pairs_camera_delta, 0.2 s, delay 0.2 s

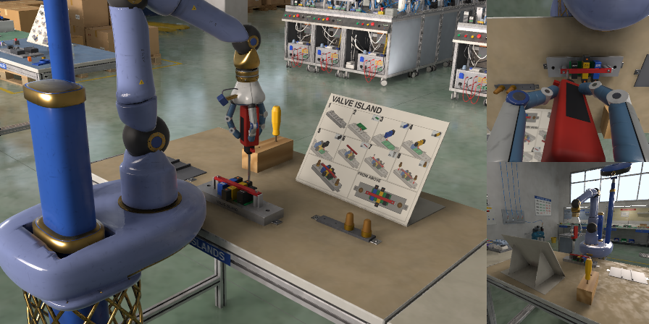R 15 -75 1532, 3 92 38, -25 -37 90, 39, tips 0 -24 145, 26 13 146, -26 14 146. Base. Camera 716, 0 -93 -36

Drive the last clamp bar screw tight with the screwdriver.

position x=+9 y=-3 z=+5 grip=-15 thumb thumb_x=+0 thumb_y=+21 thumb_z=-10 index index_x=-33 index_y=-15 index_z=-19 middle middle_x=+34 middle_y=-19 middle_z=-20
